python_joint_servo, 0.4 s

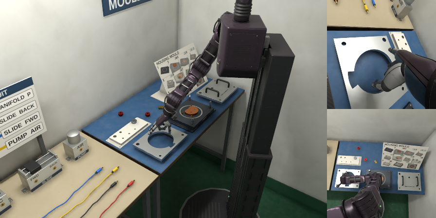R joints 20 24 -69 93 9 -69 65, 352 -29 84, -28 0 -96, 96 6 -28, 45, tips 13 17 105, 22 121 81, 5 28 69, -14 121 83, -15 27 61. Torso joints 936. Base. Camera 238 1174 1070, 8 -82 -57, -100 -10 0
arm.servo_j([0.352, 0.421, -1.204, 1.627, 0.157, -1.201, 1.132])
arm.gripper.move(0.045)
arm.move_thumb(0.013, 0.017, 0.105)
arm.move_index(0.022, 0.121, 0.081)
arm.move_middle(0.005, 0.028, 0.069)
arm.move_ring(-0.014, 0.121, 0.083)
arm.move_little(-0.015, 0.027, 0.061)
torso.move(0.936)
base.move(0.000, 0.000, 0.000)

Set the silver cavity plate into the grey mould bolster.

arm.servo_j([0.353, 0.413, -1.210, 1.609, 0.151, -1.192, 1.121])
arm.move_index(0.022, 0.122, 0.080)
arm.move_ring(-0.015, 0.124, 0.079)
arm.move_little(-0.015, 0.028, 0.061)
